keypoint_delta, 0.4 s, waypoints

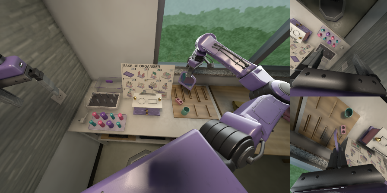R 299 445 498, 1 100 1, -77 1 -63, 5. L -356 259 186, 0 100 0, -90 0 -44, 94. Base. Head -26 54. Camera 727, 0 81 58, 100 0 0

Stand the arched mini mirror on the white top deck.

R343489472487500503509499498 L499500500501500500501500500 B500500500
